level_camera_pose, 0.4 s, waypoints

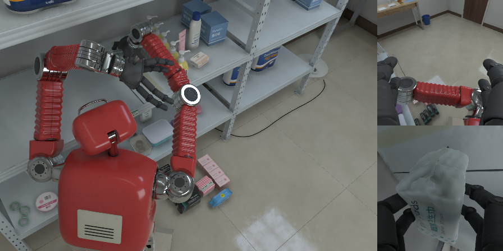R -231 1019 1207, -48 85 24, 35 43 -84, 51, tips 19 -32 146, 18 35 147, -18 31 147, -18 -33 146. L -5 712 739, 90 44 7, 3 11 -99, 126, tips 18 74 147, 18 -74 147, -18 -74 147, -18 74 147. Camera 1913, 7 77 63, 100 -9 0
R442755552452585524535543416051t500500500i500500500m500500500r500500500 L499678435590544507503511401126t500500500i500500500m500500500r500500500

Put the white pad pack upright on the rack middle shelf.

R432764563452584526533544417037t500503500i500494499m500491498r500506499
